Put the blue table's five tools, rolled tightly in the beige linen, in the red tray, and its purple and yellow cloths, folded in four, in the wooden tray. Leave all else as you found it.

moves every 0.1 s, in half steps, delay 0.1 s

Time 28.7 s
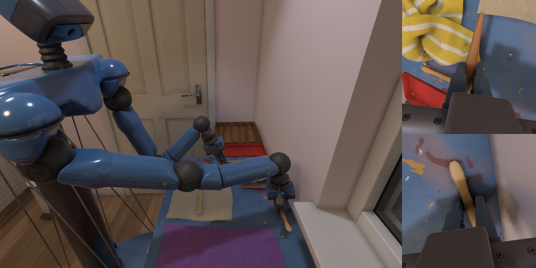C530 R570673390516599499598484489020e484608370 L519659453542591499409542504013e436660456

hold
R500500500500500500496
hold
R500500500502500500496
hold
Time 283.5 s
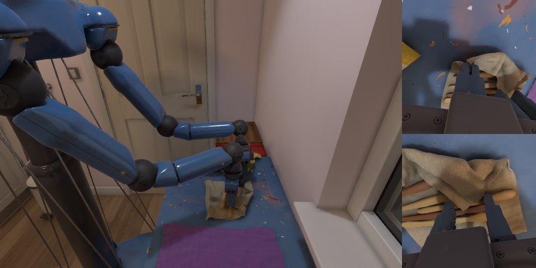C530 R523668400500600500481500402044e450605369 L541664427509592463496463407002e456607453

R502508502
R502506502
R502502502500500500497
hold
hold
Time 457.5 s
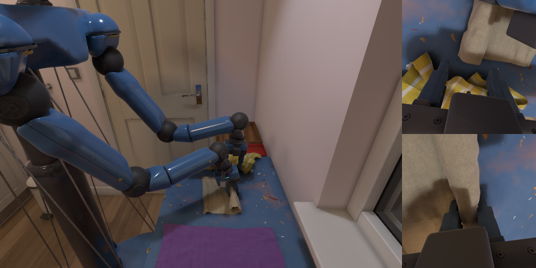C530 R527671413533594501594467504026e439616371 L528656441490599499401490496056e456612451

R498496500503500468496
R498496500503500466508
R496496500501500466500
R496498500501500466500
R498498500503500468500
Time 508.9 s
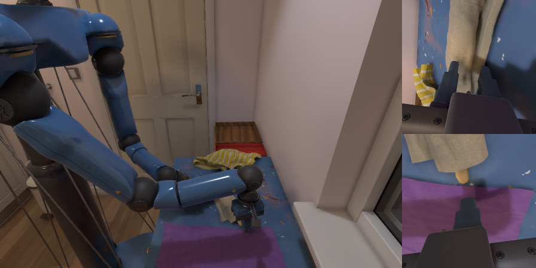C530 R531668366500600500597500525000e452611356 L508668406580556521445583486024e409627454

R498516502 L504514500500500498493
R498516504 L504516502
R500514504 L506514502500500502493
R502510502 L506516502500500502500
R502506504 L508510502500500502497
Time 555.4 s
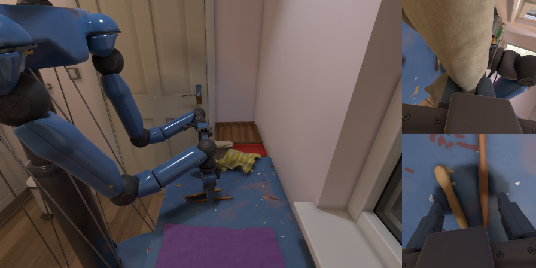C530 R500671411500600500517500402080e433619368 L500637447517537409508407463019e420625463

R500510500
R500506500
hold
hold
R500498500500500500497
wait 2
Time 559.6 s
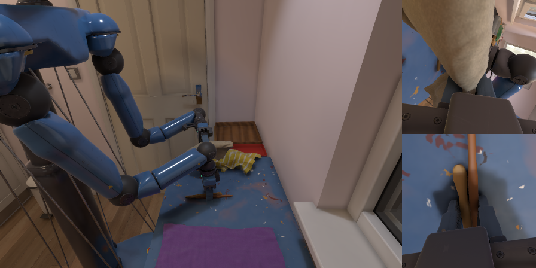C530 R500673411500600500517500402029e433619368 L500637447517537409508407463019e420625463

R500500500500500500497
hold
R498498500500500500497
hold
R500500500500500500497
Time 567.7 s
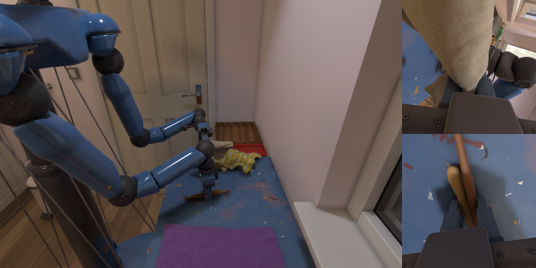C530 R497670412500600500529500404025e431620368 L500637447517537409508407463019e420625463

R470498501500464500500
R466498501500464500500
R462498502500464500500
R460500504500466500500
R460500502500466502500
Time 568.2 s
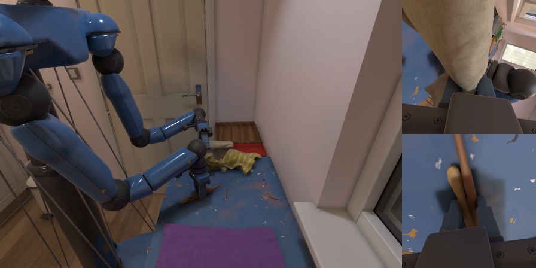C530 R488670412501600500557500418025e424623365 L500637447517537409508407463019e420625463

R462498502500464502500
R464500502500464500500
R466500501500466500500
R464500502500468500500
R464500502500466500500
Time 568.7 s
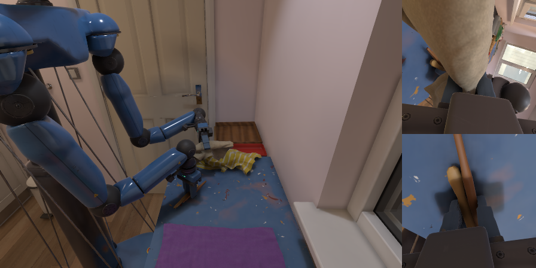C530 R478670413500600500581500442025e417624361 L500637447517537409508407463019e420625463

R462500502500466500500
R462500502500466500500
R464502502500466500500
R468502501500468500500
R472502501500466502500
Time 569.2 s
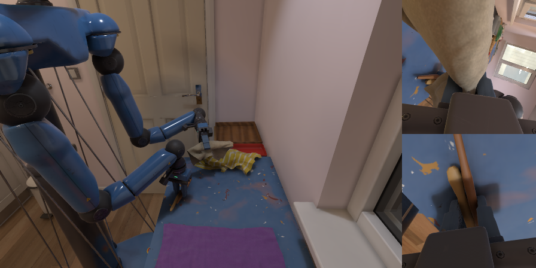C530 R468670413501600500596499471025e411626357 L500637447517537409508407463019e420625463

R480502501500466502500
R486504501500470500500
R490506500500482500500
R494508500500494500500
R498508500
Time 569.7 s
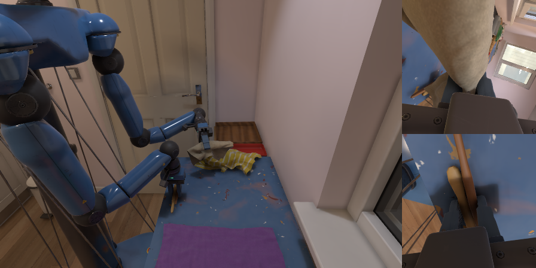C530 R464672413500600500600500496025e409626356 L500637447517537409508407463019e420625463

R500506500
R500504500
R500500500500500500513
hold
hold
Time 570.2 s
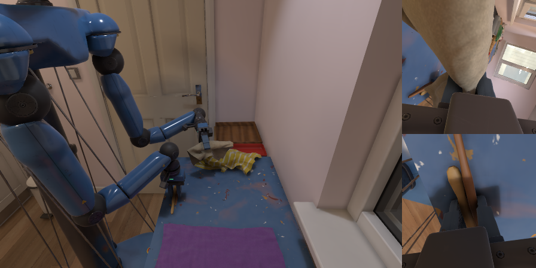C530 R463673413500600500600500496026e409626356 L500637447517537409508407463019e420625463

hold
hold
R500490498
R500478498
R498470498
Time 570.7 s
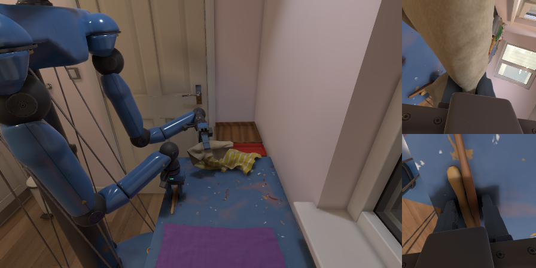C530 R463671413500600500600500496038e409626356 L500637447517537409508407463019e420625463

R500466496
R501466488500500492500
R505470478499500484497
R506474462499500482500
R508474450499500482500
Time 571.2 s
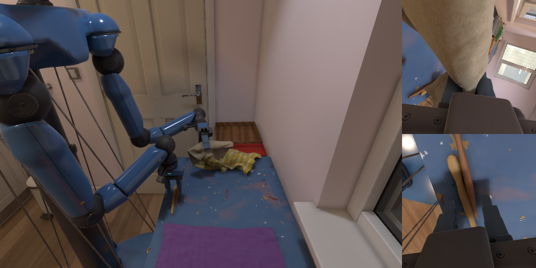C530 R464663409508600500600492496038e406626352 L500637448517537409508407463019e420625463

R509474438499500482500
R509478434499500484497
R506486458498500490497
R501496486
hold
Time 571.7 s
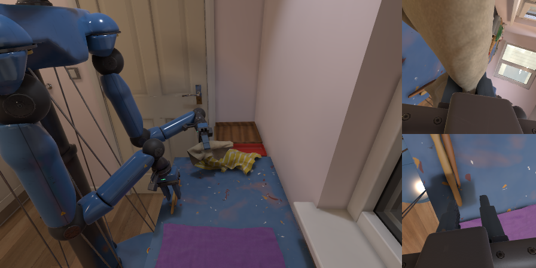C530 R466657396521598499598479496032e399626345 L500637447517537409508407463019e420625463

hold
hold
hold
R498500500500500500497 L501510488509498512497
R500500500500500500497 L503522478515496525500
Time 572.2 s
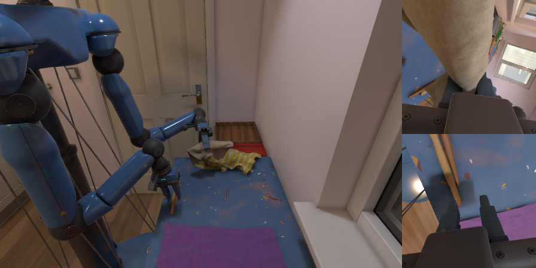C530 R466657396521598499598479496032e399626345 L500638447517538409509408463019e420625463

L505524476515496529500
L505524478515496529500
L503524480517494529500
L501522480519492527500
R498498500 L501520480519492525500
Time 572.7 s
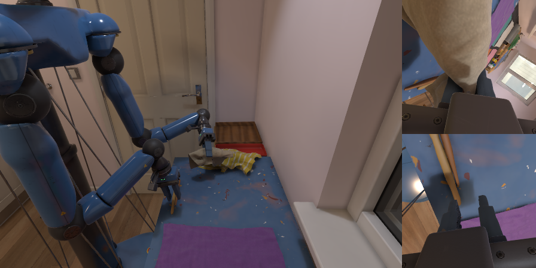C530 R466657396521598499598479496029e399626345 L501645440507558419538423449019e423625462

L503518482519490523500
L503518484519488521497
L503518484519488521500
L503516484519488521500
L503514486519488519500
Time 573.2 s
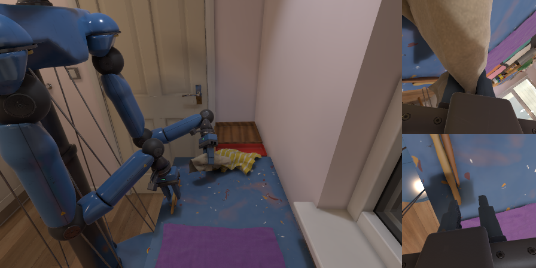C530 R466657396521598499598479496029e399626345 L502651435501573431559444442019e425625460

L501514486519486517500
L501514486521484515500
L503512486521484515500
L503508486521484513500
L503508488521482511500
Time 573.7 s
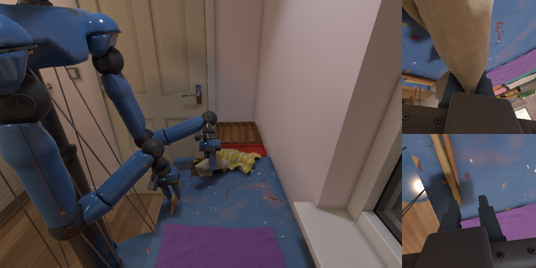C530 R466657396521598499598479496029e399626345 L503654432498583445573464442019e427624458

L505508488521482511500
L505506488518482509500
L505504488518480507500
L505502488520480507497
L505500488520480505500
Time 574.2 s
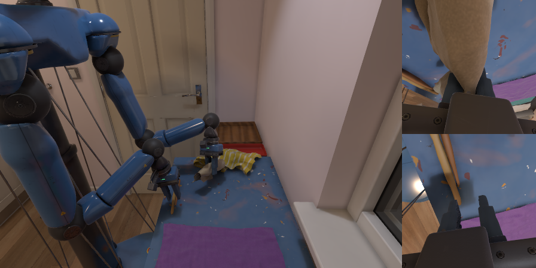C530 R466657396521598499598479496029e399626345 L504656428498592461586482452019e429624455

L505500488518480503500
L505498488518480501500
L505496488518478499500
L505496488516478499500
L505494488516478497500
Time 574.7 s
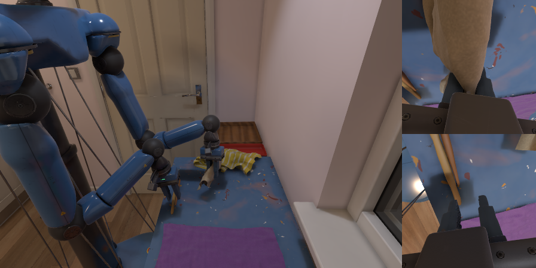C530 R466657396521598499598479496029e399626345 L506656425503598479594491468018e430624452

L505492488516476495500
L505490488514476495500
L505490486514478493500
L505488486514478491500
L507490486512478493500
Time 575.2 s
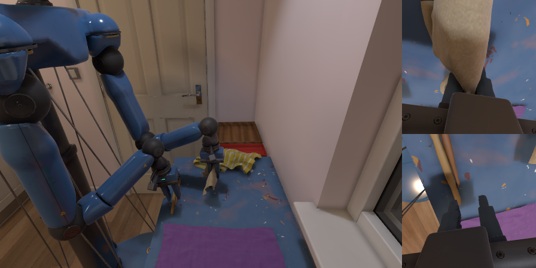C530 R466657396521598499598479496029e399626345 L507654421510599494599489488018e430623448

L508512490508486500500
L508534494502496506500
L510540496500500508500
L512536495500500508500
L514528497500500506500
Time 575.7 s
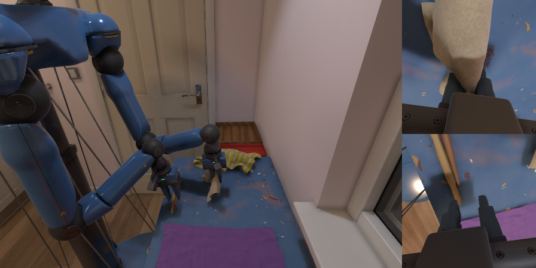C530 R466657396521598499598479496029e399626345 L510660419508600500600492496018e434622446

L516522497500500506500
L516518497
L516516497500500504500
L516514499500500506500
L518512499500500504497
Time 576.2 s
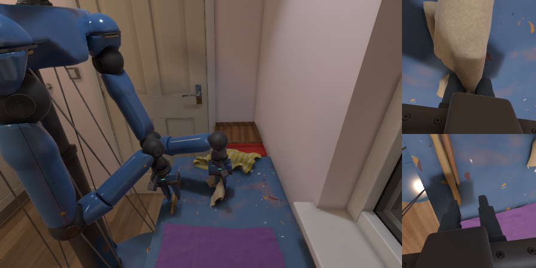C530 R466657396521598499598479496029e399626345 L514666418503600500600497496017e439620445

L516512499500500504500
L514512499
L514512499500500502500
L514514499500500500497
L514512499
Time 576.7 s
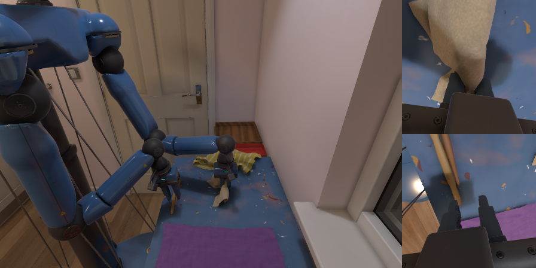C530 R466657396521598499598479496029e399626345 L519670418500600500600500496016e444618444

L512510499
L508508500
L506506500500500500513
hold
hold
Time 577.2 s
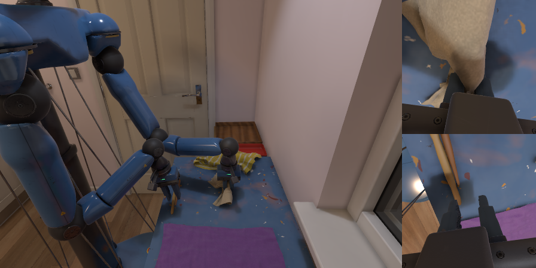C530 R466657396521598499598479496029e399626345 L521672417500600500600500497026e446617443

hold
L500498500500500500521
hold
hold
hold
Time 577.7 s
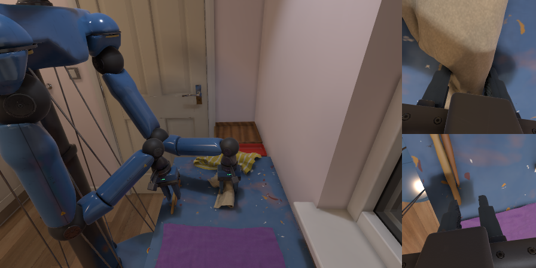C530 R466657396521598499598479496029e399626345 L522672417500600500600500497050e446617443

hold
L500490500
L500480500500500500504
L498472500
L498466500500502500500
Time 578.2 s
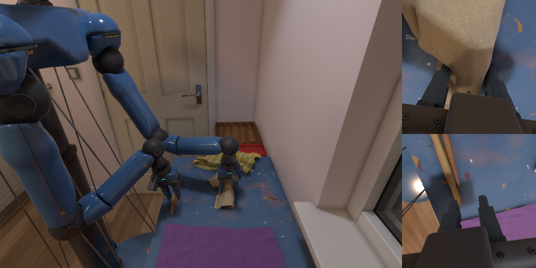C530 R466657396521598499598479496029e399626345 L522669417500600500600500497050e446617443

L500466502500510500500
L502466504500518500497
L502468508500522502500
L502468510500524502500
L505466512500522500500
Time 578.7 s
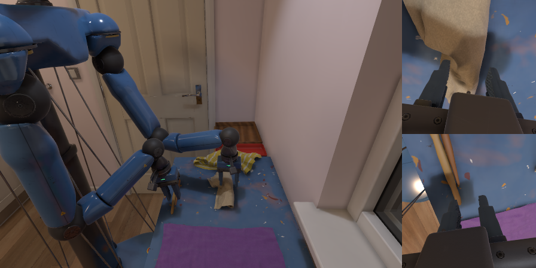C530 R466657396521598499598479496029e399626345 L522659419499600500598501480050e448616443

L505468514500520500497
L502480508500512500500
L500492502500504500497
hold
L500500500500500500497
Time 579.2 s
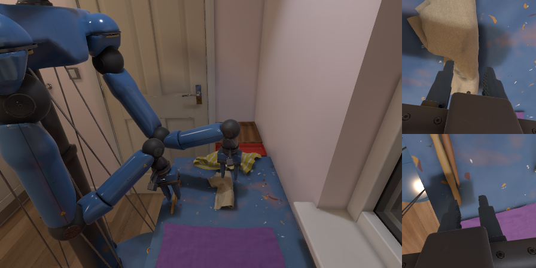C530 R466657396521598499598479496029e399626345 L523654421500600500595500470044e449616444

R504500500 L500500502500502500496
R524500497500500502500 L496500506500514500500
R544500494500500504500 L492500510502528502500
R554498492500500504500 L493500512502534502500
R556498492500500506500 L493500512502534500500
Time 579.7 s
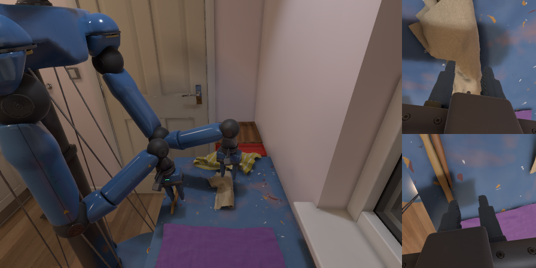C530 R473657395519598499598481496029e404627350 L522654422499600501590501457040e448616444

R554500492500500506500 L491502512502534500500
R552500492500502504500 L490500510502534502500
R552498492500502504500 L490498510502534502500
R554498492500500504500 L491500512502536502500
R554500494500500504500 L491502512500534502500
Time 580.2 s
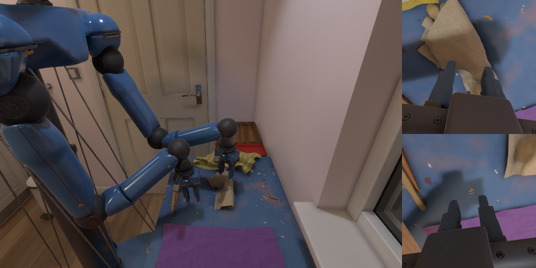C530 R488657392513599499599487496029e416625356 L519655426499600503571503429040e445617445

R552500494500500504500 L490500510500534502500
R552498492500500504500 L490500510502534500500
R550498492500500504500 L491500512502534500500
R530498495 L491500512502534502500
L491500512502534502500
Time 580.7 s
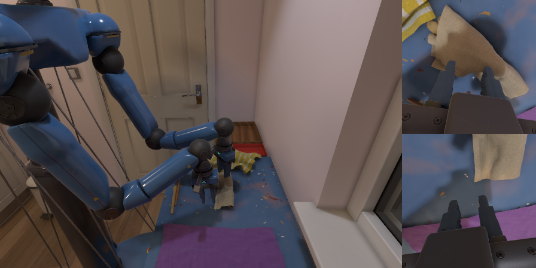C530 R502657390509600500600491496029e427622360 L517655429499600504543504410040e443619447

R500498500500500500500 L490500510502534502500
L490500510502534500500
L490500510500534500500
L490500510500534502500
L490500510502534502500
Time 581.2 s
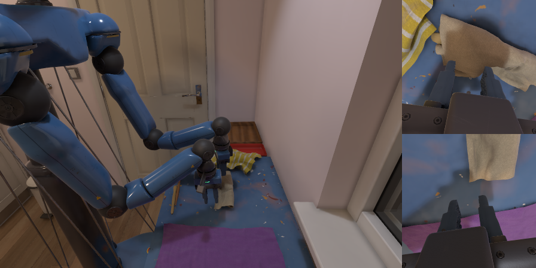C530 R502657390509600500600491496029e427622360 L514655432500600506511505401040e440620448

L491500512502534500500
R498500500 L489500513502534500500
L488500511502534502500
L490500510502534502500
L490500510502536498497
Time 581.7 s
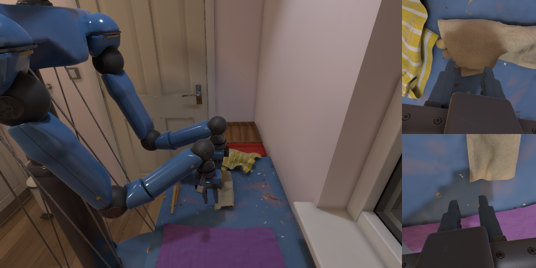C530 R502657390509600500600491496029e427622360 L511655435501600507477507403040e436621449

L490500510502536498497
L490502510500534500500
L490500510500534498500
L488500509502536498500
L488502509502536498500
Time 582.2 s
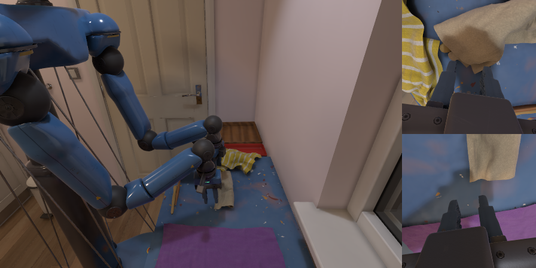C530 R502657390509600500600491496029e427622360 L509655438505600507446509416037e431623451

L490502508502536498500
L490502510502536500500
L490500510500536500497
L488500509500534498500
L488502509502534498496
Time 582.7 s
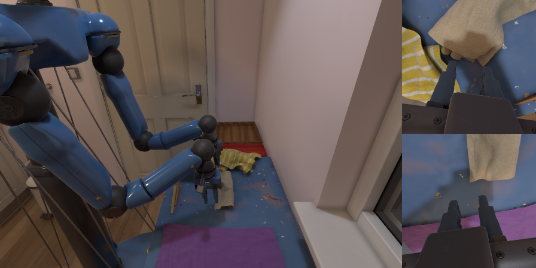C530 R502657390509600500600491496029e427622360 L506656441509599505420510440037e426624453

L488502509502536498500
L488500509502536500500
L488502509502536500500
L488502509500534498500
L488502511500534498500
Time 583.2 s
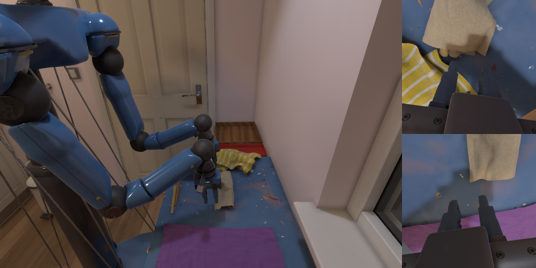C530 R502657390509600500600491496029e427622360 L503656443512599503405512471033e421625454

L488500509502536498497
L486500509502536498500
L486502509502532500500
L494500504500520500500
L498500500
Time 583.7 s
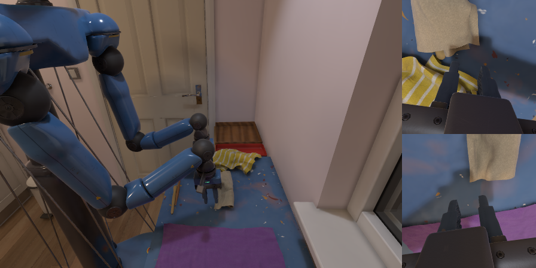C530 R502657390509600500600491496029e427622360 L499657446514599500401514503030e417626455

hold
hold
R506504504 L495520482500486506500
R510508508500502502500 L492538462498474510497
R512510509 L492542458498470510500
